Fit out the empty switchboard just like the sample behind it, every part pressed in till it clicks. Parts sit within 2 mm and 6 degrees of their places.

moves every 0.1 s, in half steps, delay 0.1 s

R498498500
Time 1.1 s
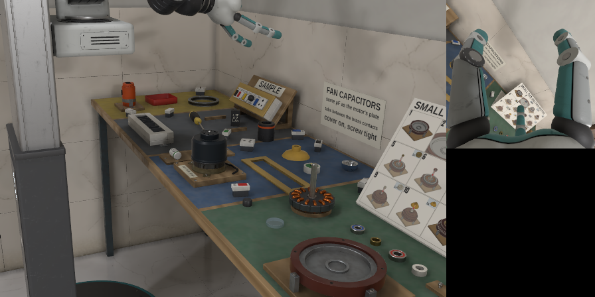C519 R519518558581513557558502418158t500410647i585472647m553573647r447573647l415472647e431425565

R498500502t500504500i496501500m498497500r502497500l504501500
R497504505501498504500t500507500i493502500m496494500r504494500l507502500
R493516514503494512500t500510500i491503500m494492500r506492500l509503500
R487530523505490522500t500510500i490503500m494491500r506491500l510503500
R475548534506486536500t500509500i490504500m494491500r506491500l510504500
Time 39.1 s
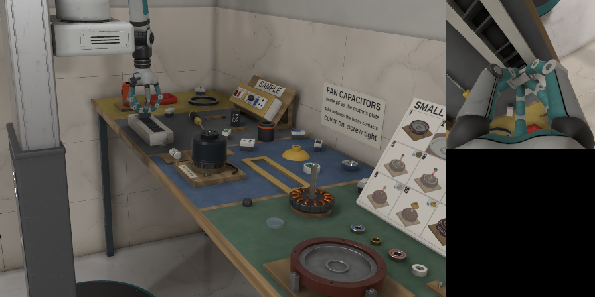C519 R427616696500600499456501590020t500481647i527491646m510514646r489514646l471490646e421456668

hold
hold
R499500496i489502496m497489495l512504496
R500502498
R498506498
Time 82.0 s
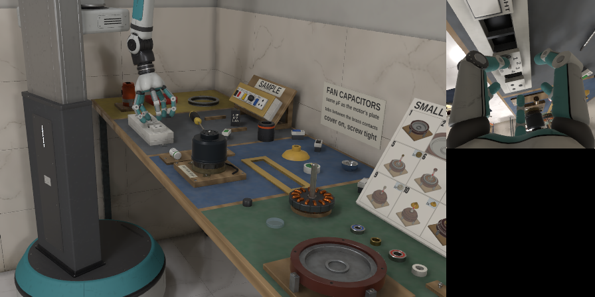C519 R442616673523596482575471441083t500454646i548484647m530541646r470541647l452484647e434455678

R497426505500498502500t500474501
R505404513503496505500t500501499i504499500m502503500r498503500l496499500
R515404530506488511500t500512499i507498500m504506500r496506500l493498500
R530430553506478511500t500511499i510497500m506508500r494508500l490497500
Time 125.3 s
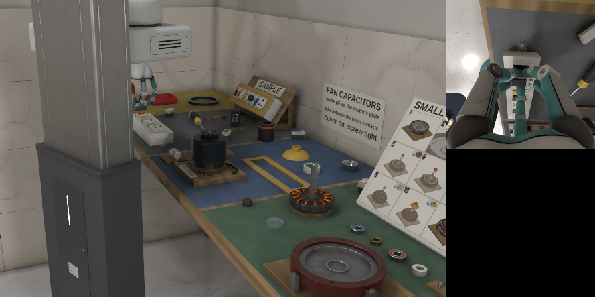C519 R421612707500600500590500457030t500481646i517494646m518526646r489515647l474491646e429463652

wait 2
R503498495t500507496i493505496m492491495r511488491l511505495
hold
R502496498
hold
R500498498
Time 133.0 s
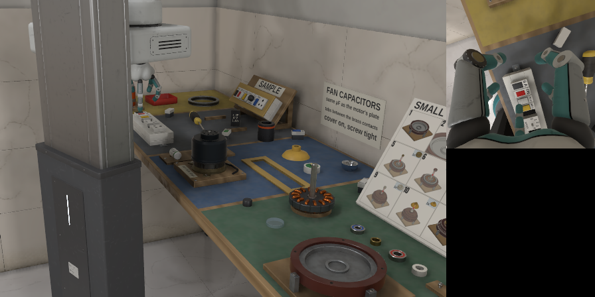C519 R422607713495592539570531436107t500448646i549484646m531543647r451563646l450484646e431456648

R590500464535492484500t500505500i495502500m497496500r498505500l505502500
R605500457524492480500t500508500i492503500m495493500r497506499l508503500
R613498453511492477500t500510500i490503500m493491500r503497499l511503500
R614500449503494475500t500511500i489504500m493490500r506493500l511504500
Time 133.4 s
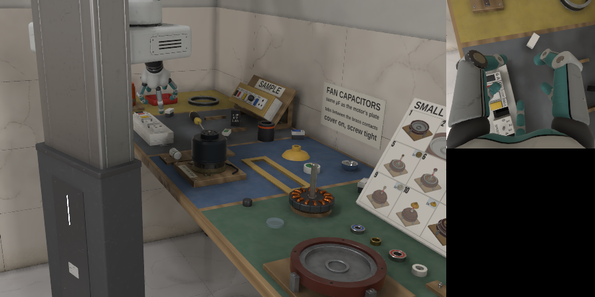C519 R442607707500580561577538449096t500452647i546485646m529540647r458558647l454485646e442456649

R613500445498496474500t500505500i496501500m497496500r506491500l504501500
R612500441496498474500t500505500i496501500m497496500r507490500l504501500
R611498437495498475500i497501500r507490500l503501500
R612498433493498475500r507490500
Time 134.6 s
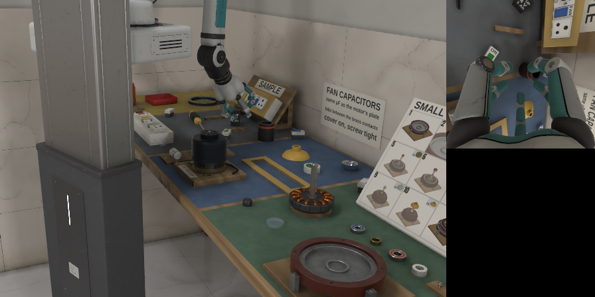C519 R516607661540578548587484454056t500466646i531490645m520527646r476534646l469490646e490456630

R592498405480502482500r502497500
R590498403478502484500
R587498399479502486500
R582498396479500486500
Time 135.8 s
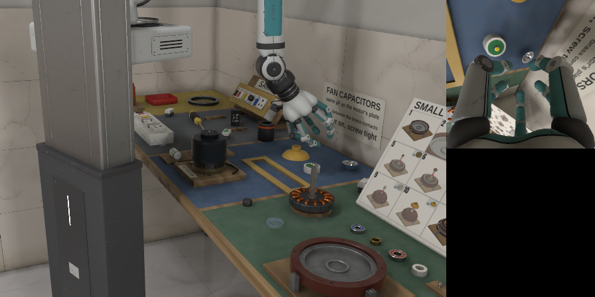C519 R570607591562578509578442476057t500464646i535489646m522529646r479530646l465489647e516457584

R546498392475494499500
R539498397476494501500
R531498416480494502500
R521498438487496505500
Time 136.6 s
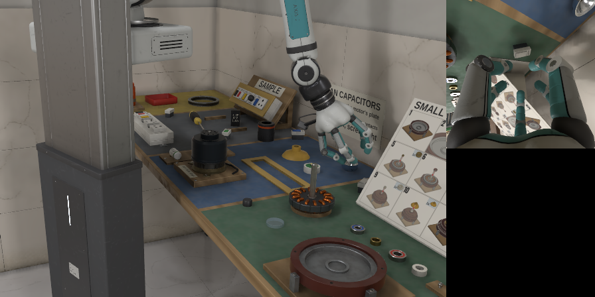C519 R584607558556583494583444498057t500464646i535489646m522529646r479530646l465489647e516458565

R498498500500500502500
hold
hold
hold
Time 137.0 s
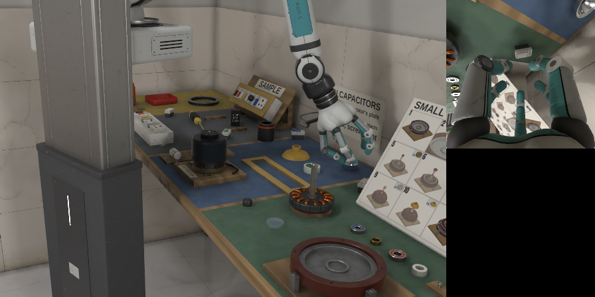C519 R584607558552585494585448498057t500464646i535489646m522529646r479530646l465489647e516458565

hold
R496498501
R495498503
hold
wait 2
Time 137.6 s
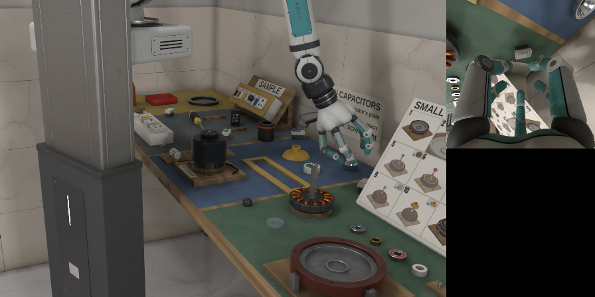C519 R584607558552585494585448498057t500464646i535489646m522529646r479530646l465489647e516458566

R500496500t500501500i499500500m499499500r501499500l502500500
R502496502501500504500t500504499i494502498m496495498r504495498l507502498
R509496504503500514500t500501500i499500500m499499500r501499500l501500500
R516496507505502523500
R521496512505502532500
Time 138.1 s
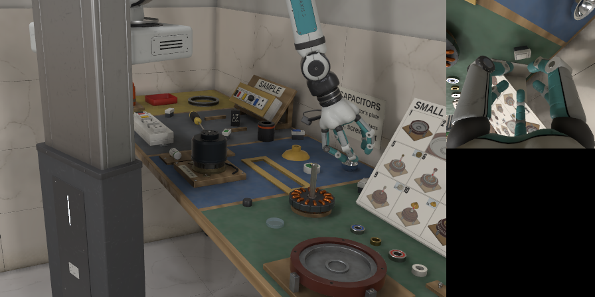C519 R586607559546589495589454497051t500466646i532490646m520527646r481527646l469490646e516458566

R526496515504502536500r499501501
R528496516500502539500
R528498515494502540500
R523502511492502537500
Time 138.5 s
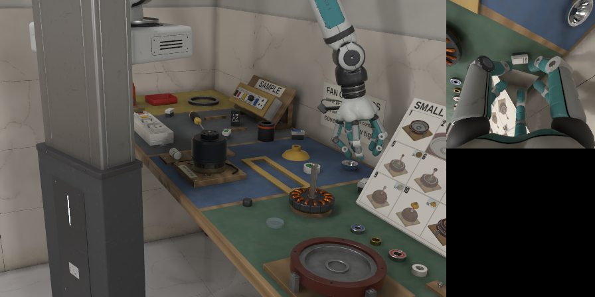C519 R590606562524597496597476495054t500465646i534489646m520528646r479528647l467489646e519461568

R519504510490504531500
R511510506494504520500
R502516502498502509500
R498522498499500504500
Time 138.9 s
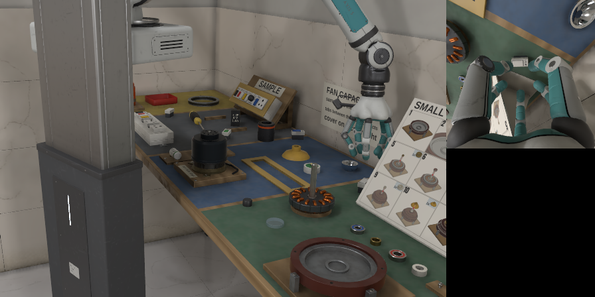C519 R595609563500600490600499493054t500465646i534489646m520528646r479529647l467489646e524472572

R500526498
R497532497
R497534495
R495536495
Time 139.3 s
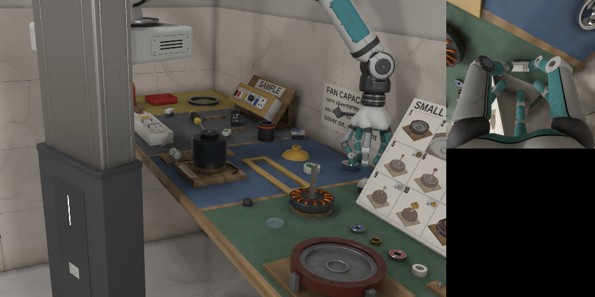C519 R595615563498599490600501493054t500465646i534489646m520528646r479529647l467489646e526478572

R497534497
R497532497
R497530497
R497526497
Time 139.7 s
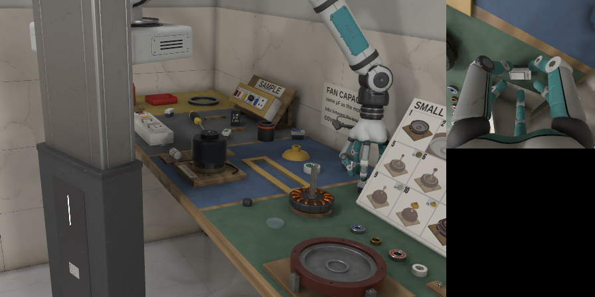C519 R595623562499599490600501493054t500465646i534489646m520528646r479529647l467489646e527484571

R498522498
R498514498
R498508498
R498504498
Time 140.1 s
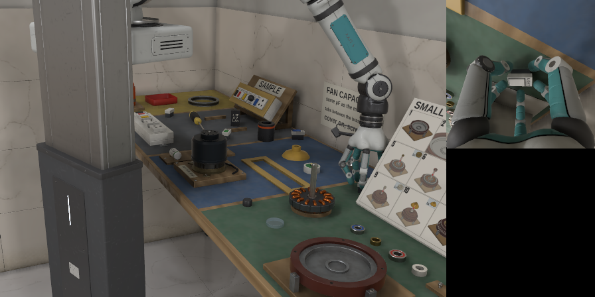C519 R595628561499599490600501493054t500465646i534489646m520528646r479529647l467489646e528489571

Rt500501500i499500500m499499500r501498499l501501500
Rt500504500i496501500m497496500r503495499l504502500
Rr503496500
Rt500504500i496501500m497496500r503497500l504501500
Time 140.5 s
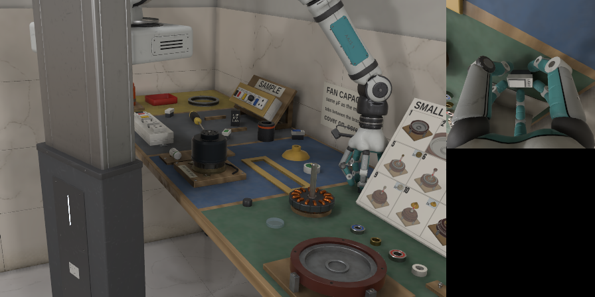C519 R595629561499599490600501493049t500467646i532489646m519526646r481526646l468490646e528489571

Rt500504500i496501500m497496500r503497500l505501500
Rt500504500i496501500m500501500r503496500l500499500
Rt500504500i496502500m500501500l499500500
Rt500504500i496502500r502496500l499500499
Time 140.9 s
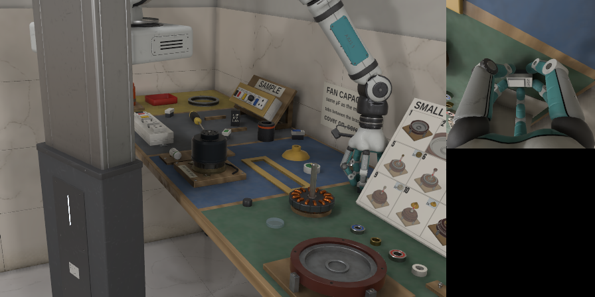C519 R595629561499599490600500493042t500471646i528491646m518524647r484523646l470490647e528489571

Rt500504500i496502500r503496500
Rt500504500i496501500r503496500
Rt500504500i496501500r503496500
Rt500504500i496501500r503496500
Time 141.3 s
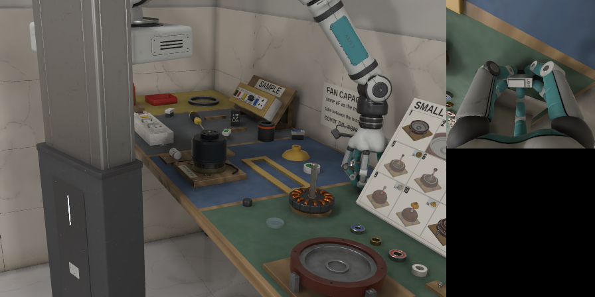C519 R595629561499599490600501493035t500477646i523492646m518525647r487518647l469490646e528489571

Rt500504500i496501500r503496500
Rt500504500i495501500r503496500l499500500
Rt500499500i495502500r500499500
Rt500502499i497501499m498496499r503496498l503501500
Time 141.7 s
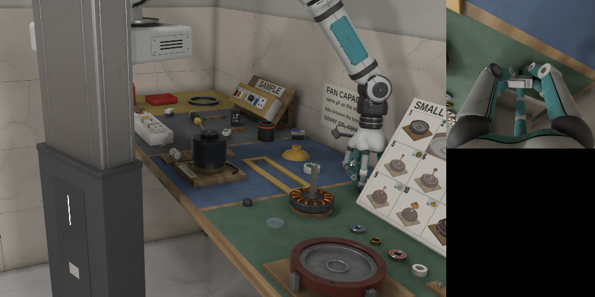C519 R595629561499599490600501493031t500480647i520493647m518526647r489516648l469490646e528489571

Rt500505497i493503496m495492497r506492495l508503498
Rt500509496i489504493m492489495r509489493l512504496
Rr508489492l511504495
hold
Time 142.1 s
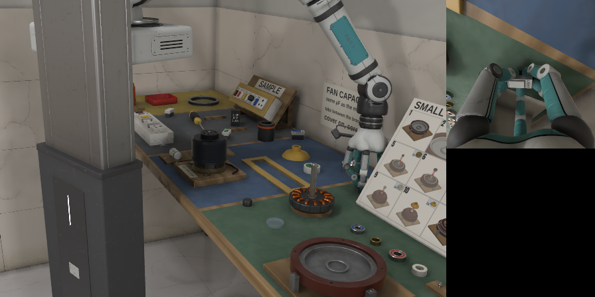C519 R595629561499599490600501493028t500481646i518493646m517523646r489515647l471490646e528489571

Rm493491495
Ri491505495
hold
hold
R493498508
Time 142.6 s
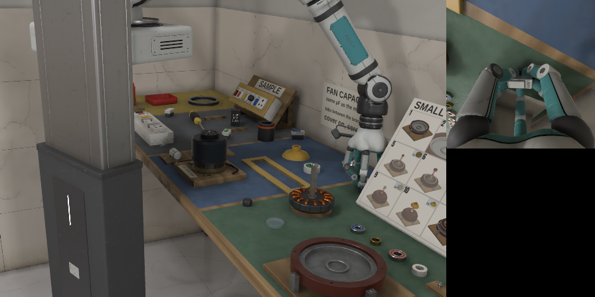C519 R595629561499599490600501493028t500482646i517493646m517523646r489515646l471490646e528489571

R491498516
R490496519
R489496517
R492498510i492506496m492492496r508489494
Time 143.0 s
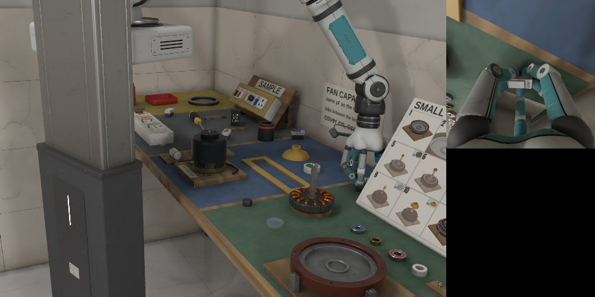C519 R593629564499599490600501493028t500482646i517493646m517523646r489515646l471490646e528488572

hold
R498498500
hold
Rt500505497i494504496m494493496r506492495l508503497
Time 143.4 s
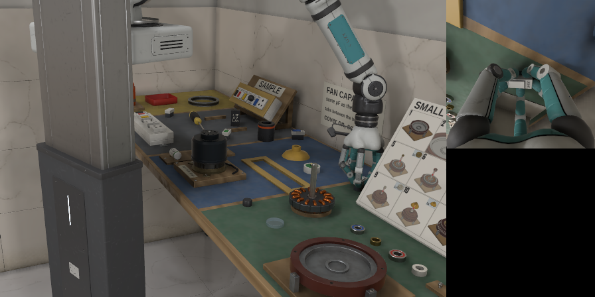C519 R593629565499599490600501493028t500482646i517494646m517523646r489515647l471490646e528488573

Rt500502499i498501499m498498499r502497498l503501499
Rt500499500i501500500m501500500r500501500l499500500
hold
Rt500499500i501500500m501501500r500501500l499500500
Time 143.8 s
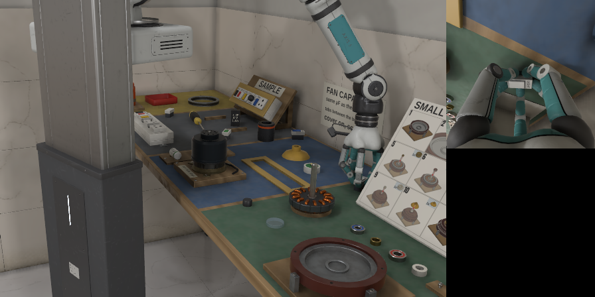C519 R593629565499599490600501493030t500481646i518493646m517524647r488516647l470490646e528488573

Rt500499500i501500500
Rt500497500i503499500m502503500r498502500l497499500
Rt500490500i510497500m504505500r495507499l494498500
Rt500487500i513496500m505508500r491512499l490497500
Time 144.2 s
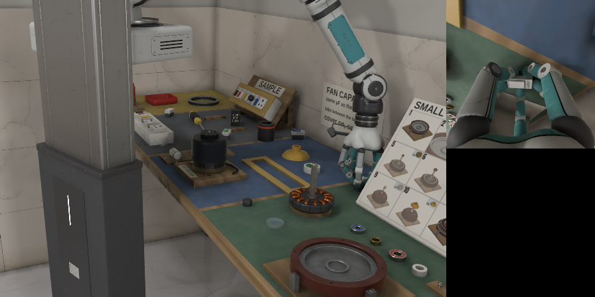C519 R593629565499599490600501493034t500478646i520493646m519526647r487517647l468489646e528488573

Rt500486500i514496500m506509500r491512499l488496500
Rt500489500i511497500m505508500r493510500l490497500
Rm503504500l494498500
Rm501501500l499500500
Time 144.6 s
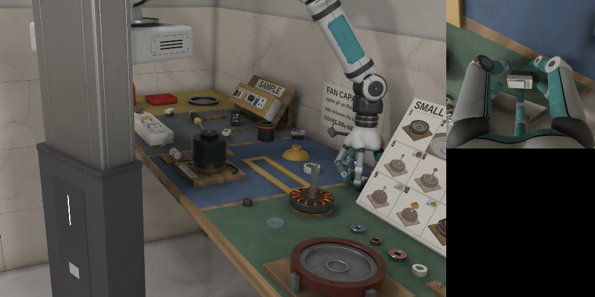C519 R593629565499599490600501493062t500463646i534488646m525535647r478530646l456486646e528488573

R498496498502498500500m500499500
R498494498506496499500m499498500l502501500
R498492498510494500500m498498500l503501500
R498490498512492499500m498497500l503501500
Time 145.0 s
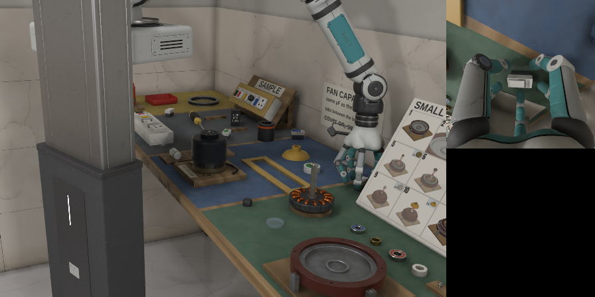C519 R593628565499600493600500495064t500461646i536488646m525534647r477531647l456486646e528487572

R498490498512492497500l503501500
R498494498508494498500m499498500l503501500
R498496498l503501500
Rl503501500
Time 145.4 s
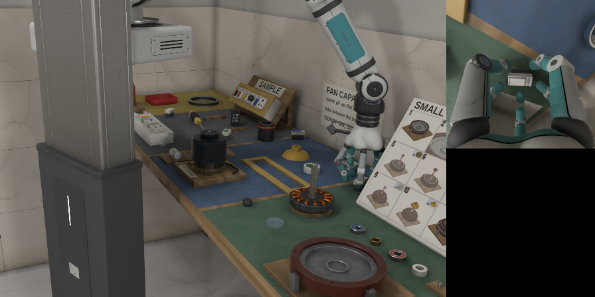C519 R593627565500600500600500500062t500461646i536488646m523532647r477531647l460487646e528486569

Rl503501500
hold
Ri499501500m499499500r501499500l501500500
Rt500504500i496502500m497496500r503496500l503501500
Rl504501500
Ri496501500m497496500r503496500
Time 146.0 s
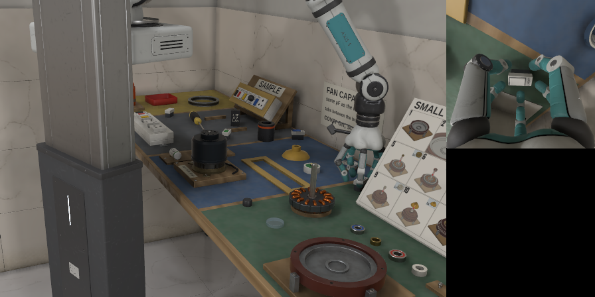C519 R593627565500600500600500500058t500463646i535489646m522530647r478530647l464488646e528486569

Rt500504500i496501500m497496500r503496500l504501500
Ri496501500m497496500r503496500l504501500
Rt500504500i496501500m497496500r503496500
Rt500504500i496501500m497496500r503496500l504501500
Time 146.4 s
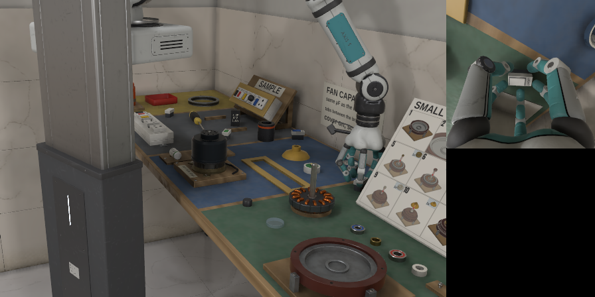C519 R593627565500600500600500500047t500467646i530490646m518525647r482525647l468490646e528486569

Ri496501501m497496500r503496500l504501501
Rt500504501i496501500m499500500r503496500l499500500
Rt500504501i496502500r503496500l499500500
Rt500504500i495502500m500500499r503496500
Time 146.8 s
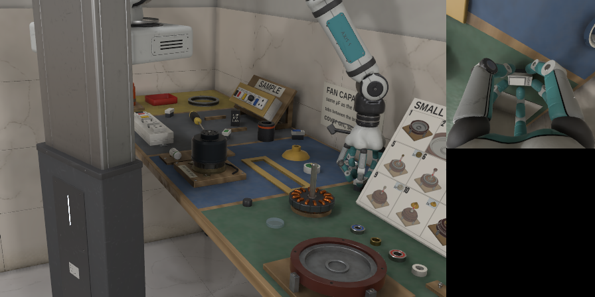C519 R593627565500600500600500500040t500472647i526491647m517524647r485521647l469489647e528486569

Rt500505500i495502500r503496500
Rt500505500i495501500r503496500
Rt500505500i495502500r503496500
Rt500505500i495502500r503496500
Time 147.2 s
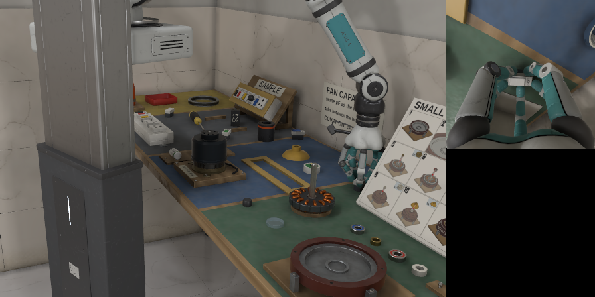C519 R593627565500600500600500500033t500476647i522493647m518524647r488517647l468489647e528486569

Ri495502500
Rt500502499i497501498m499498499r502497498l502501499
Rt500504497i493502496m495494497r505493495l507503497
Rt500507495i490503493m493490495r508489492l512504495
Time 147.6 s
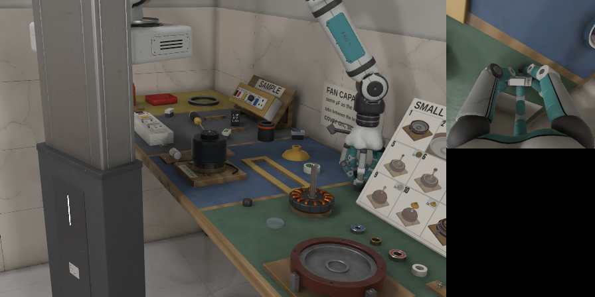C519 R593627565500600500600500500030t500479647i518494647m517524646r489516648l469490647e528486569

R496494501t500509495i488504493m492490495r509488492l512504495
R493478504501500494500i489505494
R490458510501502485500t500507497i490505495l511504496
R482430529501504475500m493492496r508489493
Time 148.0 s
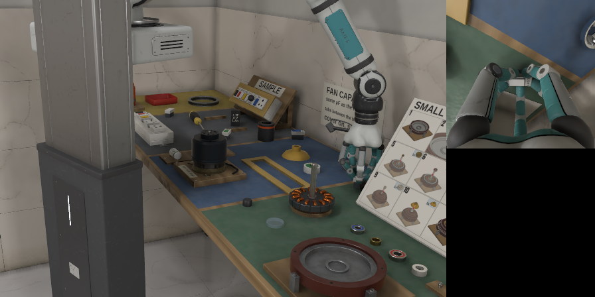C519 R592624566503600500600497500027t500481645i517494646m517522646r489515647l470490646e527483569

R472408543501506467500
R472422543502506469500
R478460531502504481500
R483486524503504487500
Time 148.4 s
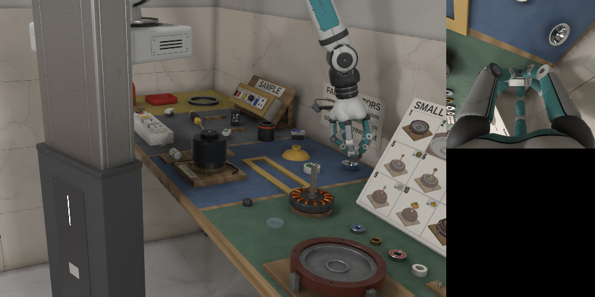C519 R588608574525597500597475496027t500481646i517494646m517522646r489515647l470490646e519462574

R485492524504504489500i491506495m492492496
R483490524504502489500
R482488520502502489500
R482488520501504487500
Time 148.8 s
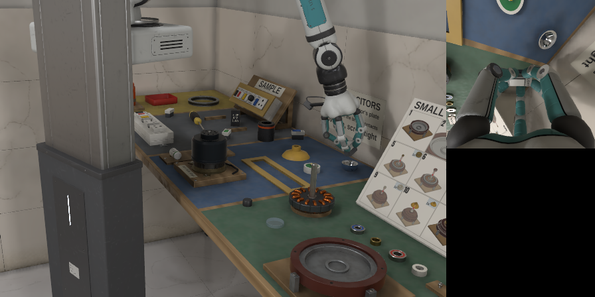C519 R585607579533594502594467493027t500481646i517494646m516522646r489515647l470490646e517458576

R483488526503502487500
R482490529506502489500
R464492551512504479500
R437498585520508469500
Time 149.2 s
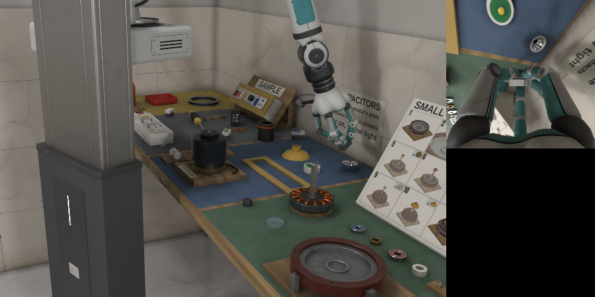C519 R582604586543590504590458489027t500481646i517494646m516522646r489515647l470490646e514454579

R418500606523508473500
R413498609525506482500
R410498603525504495500
R407500600525504503500
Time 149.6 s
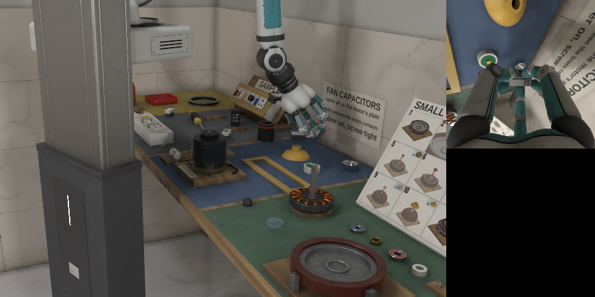C519 R564604609558580516581447476027t500481646i517494646m516522646r489515647l470490646e512453592

R406498596524502507500
R404498594524500509500
R400498589523498511500
R398500585521498514500t500506497i491507494m491492495r509489492
